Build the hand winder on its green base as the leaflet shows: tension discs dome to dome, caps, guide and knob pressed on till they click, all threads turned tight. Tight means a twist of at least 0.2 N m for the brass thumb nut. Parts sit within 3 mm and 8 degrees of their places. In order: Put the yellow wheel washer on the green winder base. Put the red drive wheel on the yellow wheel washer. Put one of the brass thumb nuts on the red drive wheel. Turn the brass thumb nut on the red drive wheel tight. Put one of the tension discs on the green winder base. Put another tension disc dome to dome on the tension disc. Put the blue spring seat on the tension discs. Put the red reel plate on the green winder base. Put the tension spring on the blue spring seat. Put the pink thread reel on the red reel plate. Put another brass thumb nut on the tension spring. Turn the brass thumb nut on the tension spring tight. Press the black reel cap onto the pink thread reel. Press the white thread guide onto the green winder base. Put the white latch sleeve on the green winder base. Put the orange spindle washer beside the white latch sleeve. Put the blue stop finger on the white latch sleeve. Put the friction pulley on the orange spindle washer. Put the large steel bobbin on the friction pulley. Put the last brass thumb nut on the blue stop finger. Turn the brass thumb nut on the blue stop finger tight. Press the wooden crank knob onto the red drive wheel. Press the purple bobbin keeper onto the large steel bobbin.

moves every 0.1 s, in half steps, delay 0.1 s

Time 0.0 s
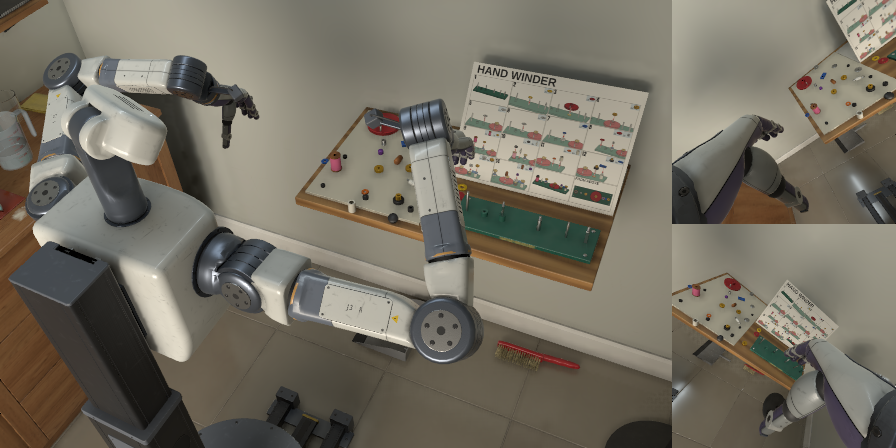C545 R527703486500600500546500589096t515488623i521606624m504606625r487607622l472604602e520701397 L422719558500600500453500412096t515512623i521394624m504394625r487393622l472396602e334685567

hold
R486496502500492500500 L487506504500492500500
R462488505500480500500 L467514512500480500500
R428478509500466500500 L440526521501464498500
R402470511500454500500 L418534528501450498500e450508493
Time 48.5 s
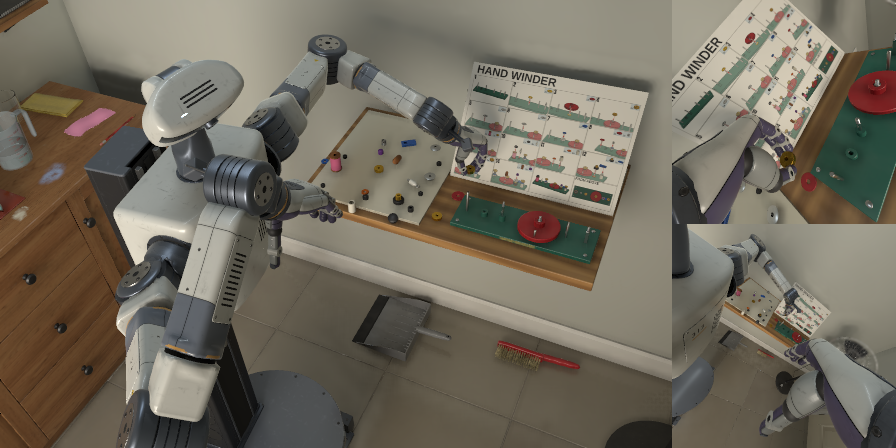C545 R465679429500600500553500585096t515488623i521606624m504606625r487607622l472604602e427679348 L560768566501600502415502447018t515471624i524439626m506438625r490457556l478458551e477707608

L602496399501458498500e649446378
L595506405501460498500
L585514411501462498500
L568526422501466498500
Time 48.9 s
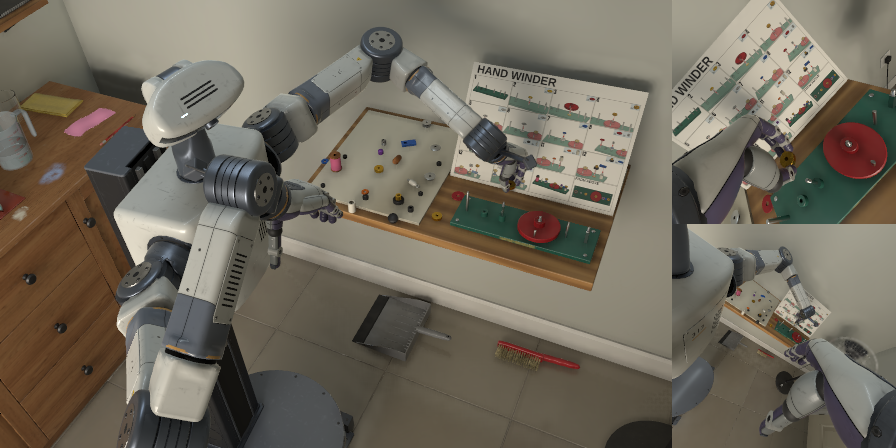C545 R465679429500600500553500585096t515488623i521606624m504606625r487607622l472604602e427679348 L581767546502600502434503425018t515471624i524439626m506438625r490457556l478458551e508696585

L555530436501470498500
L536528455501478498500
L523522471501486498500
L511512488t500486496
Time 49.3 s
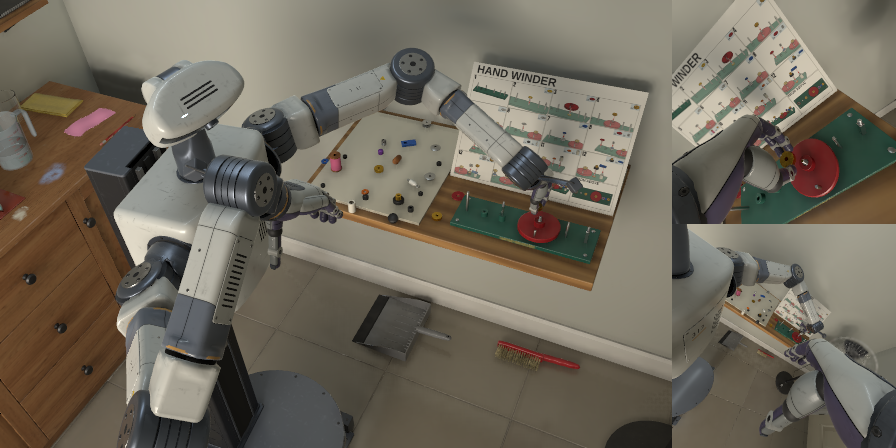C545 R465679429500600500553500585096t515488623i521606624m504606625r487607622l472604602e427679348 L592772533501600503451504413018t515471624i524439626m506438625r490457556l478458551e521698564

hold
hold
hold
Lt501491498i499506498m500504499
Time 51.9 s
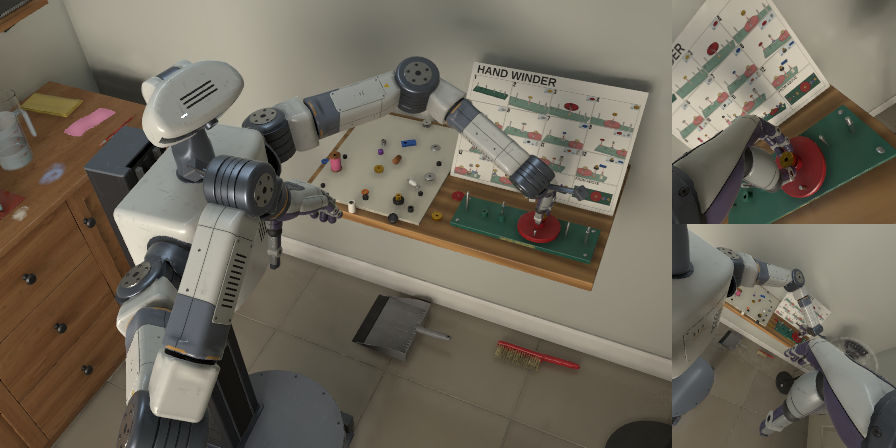C545 R465679429500600500553500585096t515488623i521606624m504606625r487607622l472604602e427679348 L594777531500600500450500413018t514472624i524439626m506438625r490457556l478458551e523701560

L502500501500586500500e463488573
L499500502498606499500
L499500502498612499500t501487496i499506498m500505498
L502500501500610500500t500486496i499507498e454498569
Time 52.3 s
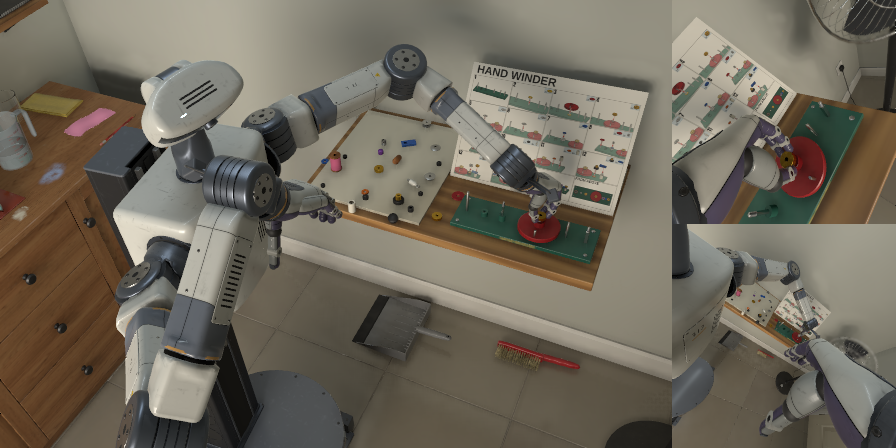C545 R465679429500600500553500585096t515488623i521606624m504606625r487607622l472604602e427679348 L594777531500600500411500454018t515472624i524439626m506438625r490457556l478458551e517699572

L502500501500604500500t500485496i499508498m500506498
L500500500498590499500m500505498
L501500503498576499500
L501500503498566499500
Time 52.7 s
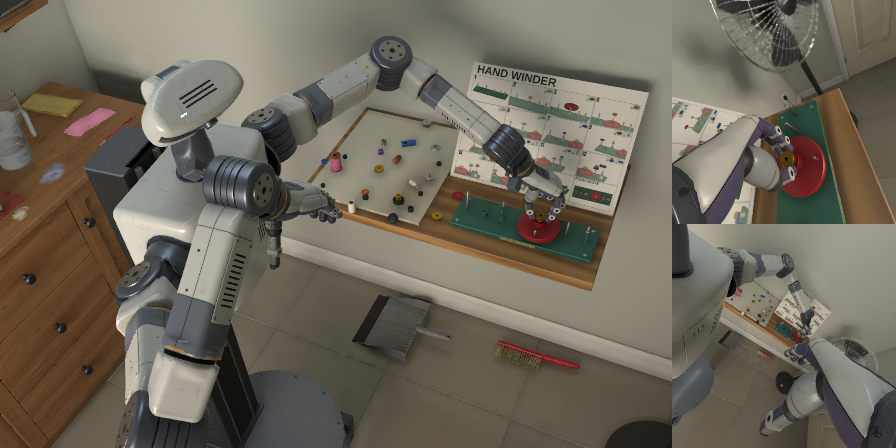C545 R465679429500600500553500585096t515488623i521606624m504606625r487607622l472604602e427679348 L594778531500600500402499519018t515471624i524439626m506438625r490457556l478458551e510700583

L501500503500564500500
L502500501500564500500e496532507
Re500500500 L504500502500566500500e500548500
L504500502498568499500e506558492
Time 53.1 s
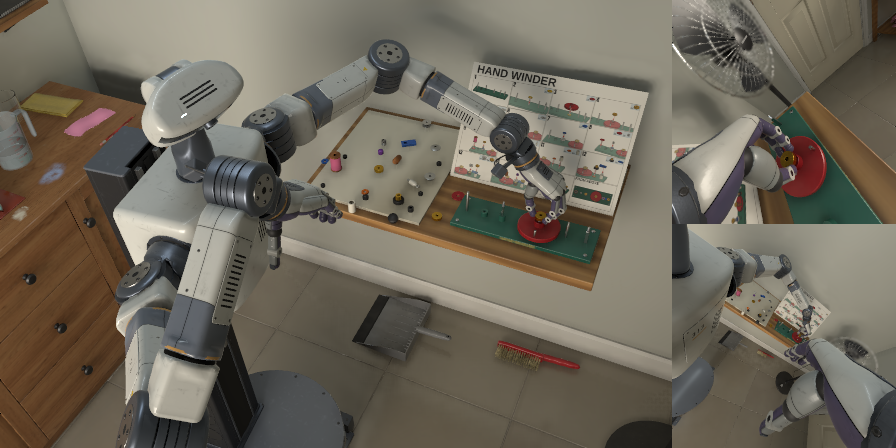C545 R465679429500600500553500585096t515488623i521606624m504606625r487607622l472604602e427679348 L594777531500600501419499558018t515471624i524439626m506438625r490457556l478458551e508703585

L504498502498578499500e516560477
L503500504497588501500
L501500503497594501500t498486496i498509497
L502500501499594502500
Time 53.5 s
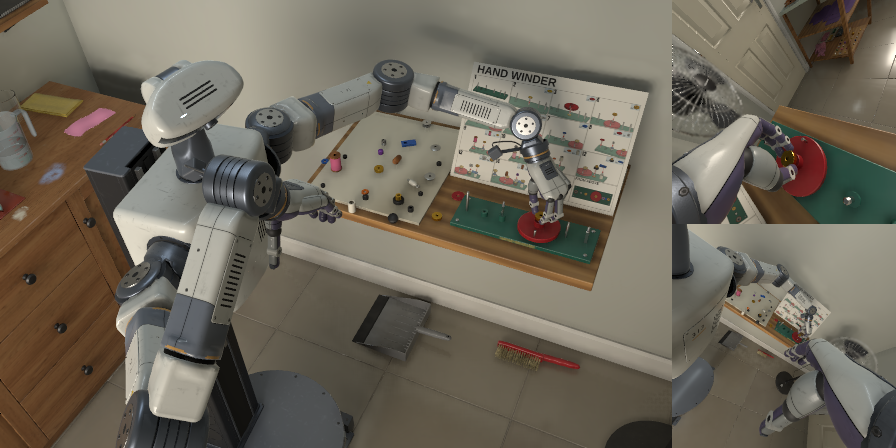C545 R465679429500600500553500585096t515488623i521606624m504606625r487607622l472604602e427679348 L594777531500600500468500595018t516471624i525438626m506438625r490457556l478458551e513715578

L504500502500586500500t498491498i499507498m500504499
L502500501500562500500t500497499i500502499m500501499
L502500501499536502500t500502500i500499500m500499500
Lt500504500i499497500m500497500
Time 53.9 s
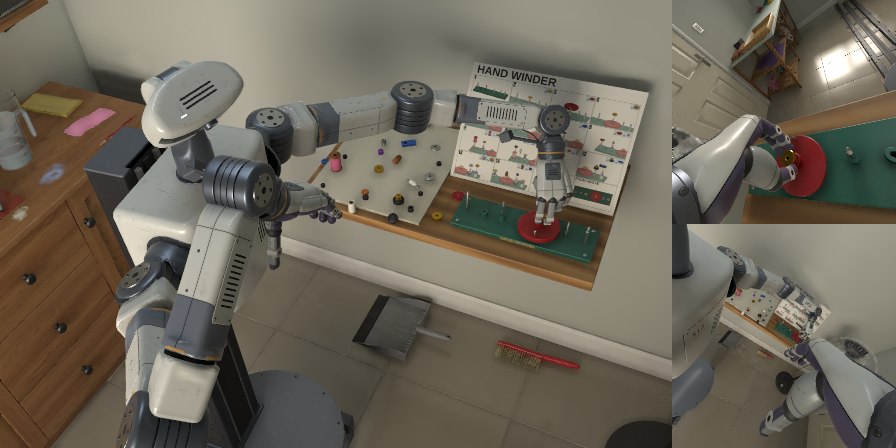C545 R465679428500600500553500585096t515488623i521606624m504606625r487607622l472604602e427679348 L594777531501600500509500600019t517471624i525437626m506437625r490457556l478458551e520717564

Lt500506500i499494500m500495500r500500501
Lt499506500i499492499m500494500r500503503l500501501
L498500499500502500500t499502500r500502506l501502505
Li500498499r500501504l500502504
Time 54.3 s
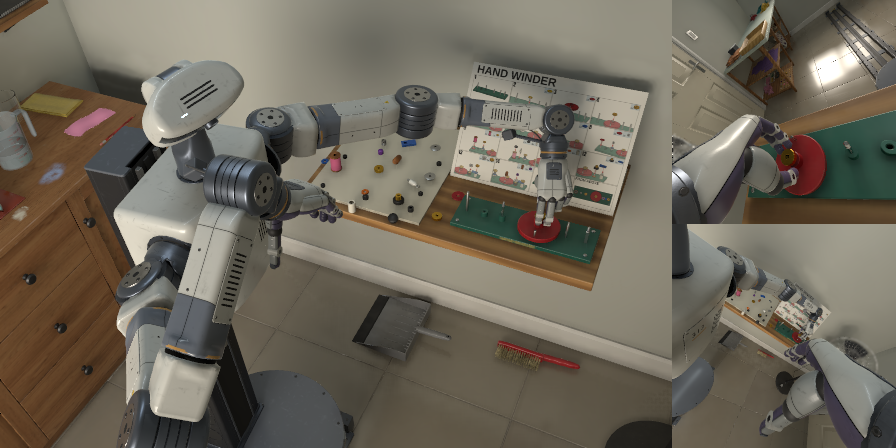C545 R465679429500600500553500585096t515488623i521606624m504606625r487607622l472604602e427679348 L594777532500600500513500599033t516477624i524429626m506431625r490460559l478459552e522718560

Li500501500r500500503l501501506
Li500502500r500500502
L500502500500490500500r500500502l501500504
L497502501500474500500r500500502l500500502
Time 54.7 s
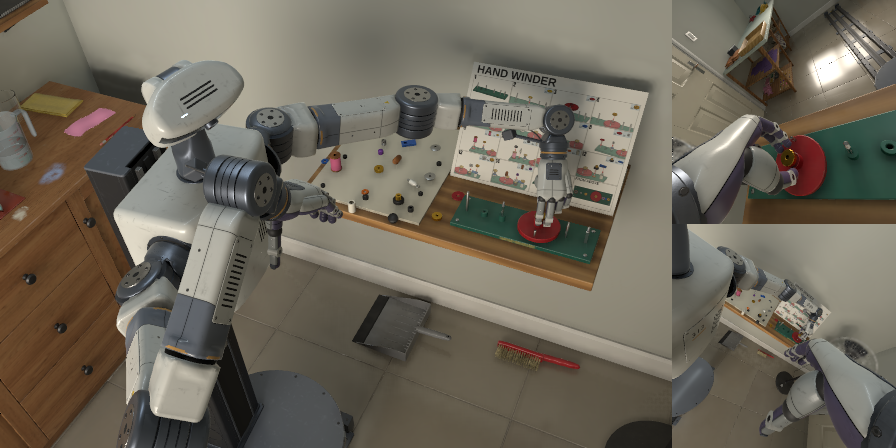C545 R465679429500600500553500585096t515488623i521606624m504606625r487607622l472604602e427679348 L594777531500600500513500599032t516477624i524430625m506430625r490460562l479460558e522718560

L495500502500460500500r500500502
L495498502500452500500r500500502
L498498499500440500500r500500502
L500500500498422499500e455480576
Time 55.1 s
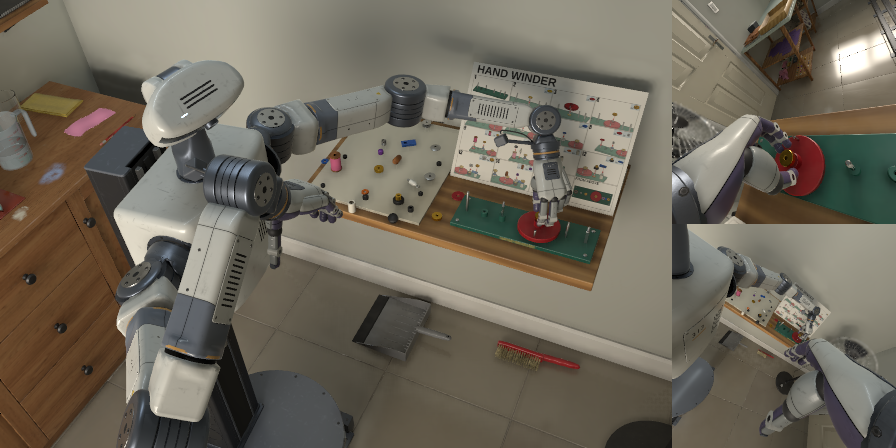C545 R465679429500600500553500585096t515488623i521606624m504606625r487607622l472604602e427679348 L594778532500600501486499599031t516477624i524430625m506430625r490460565l478461559e517717571

L500500500501410498500
L499500502499412497500
L498500499498420499500
L500500500498426499500
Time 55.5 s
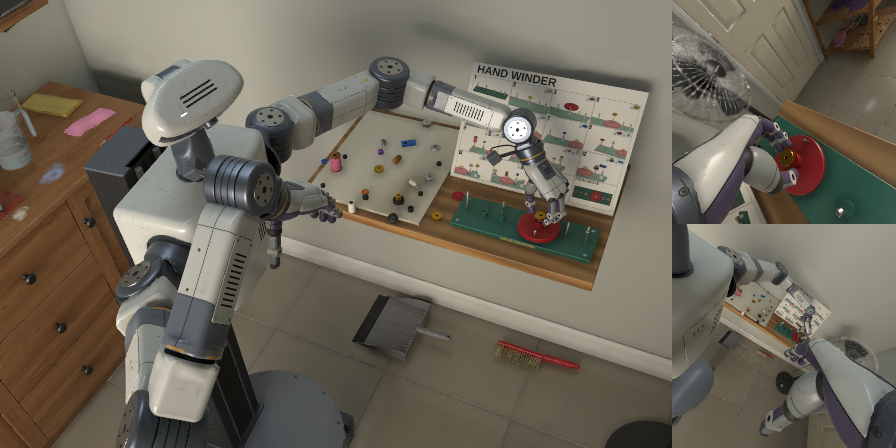C545 R465679429500600500553500585096t515488623i521606624m504606625r487607622l472604602e427679348 L594778532500600501435499576031t516477624i524430625m506430625r490460566l478461559e508713584

L501500498500428500500e492474512
L501500498500428500500
L501498498500428500500e507478495
L500500500500422500500
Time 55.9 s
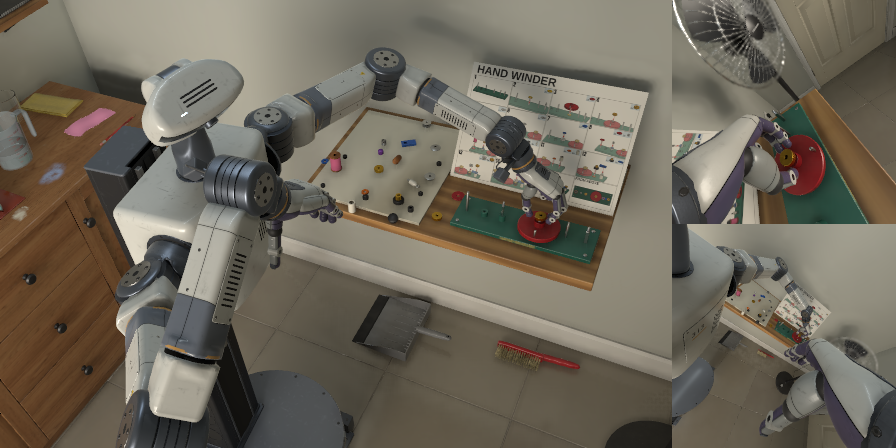C545 R465679429500600500553500585096t515488623i521606624m504606625r487607622l472604602e427679348 L593778531499600500407499536031t516477624i524430625m506430625r490460566l478461559e506709587

L503498499500412500500
L503500499500402500500
L503500499501392498500
L500502500501384498500e554506424
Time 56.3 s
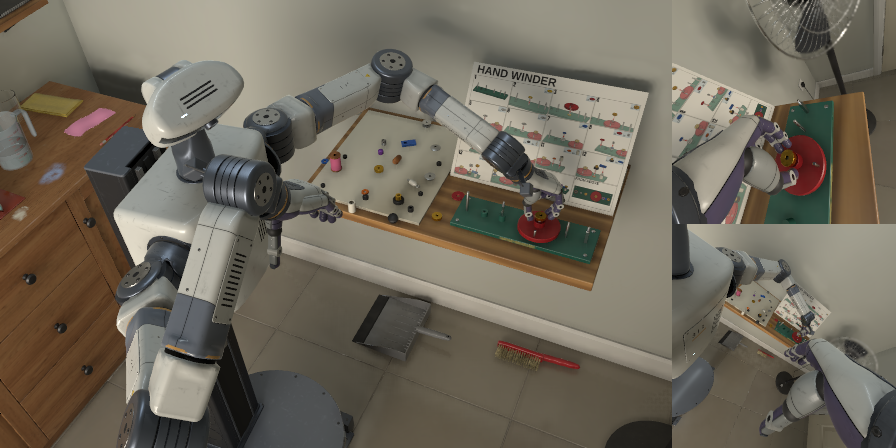C545 R465679429500600500553500585096t515488623i521606624m504606625r487607622l472604602e427679348 L594778531499600500403499477031t516477624i524430625m506430625r490460566l478461559e510708583

L500500500502378501500
L500500500502374501500
L498502499501374503500e552516388
L498504499501378503500t499495500i500505500m500505500
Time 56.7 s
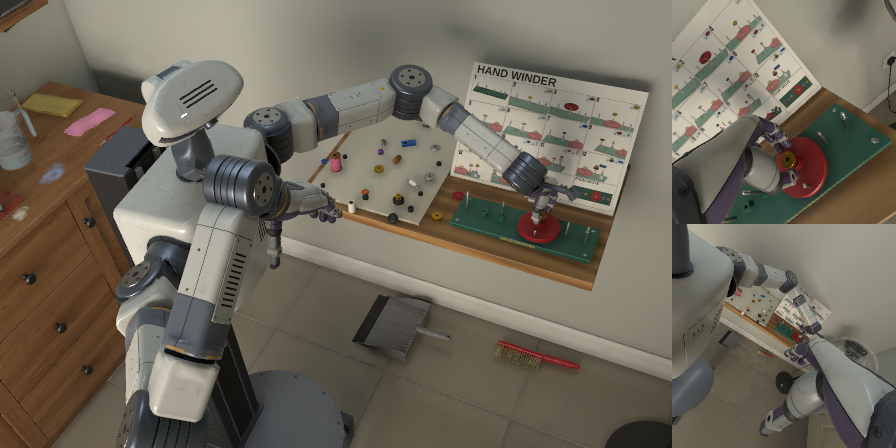C545 R465679429500600500553500585096t515488623i521606624m504606625r487607622l472604602e427679348 L594777532501600500451500413031t516477624i524430625m506430625r490460566l478461559e520710567

L499500497501394503500
L495502497501416503500t500495500i500505500m500505500
L496502498t500501500i500505500m500505500
L497502501499496502500i500505500m500505500
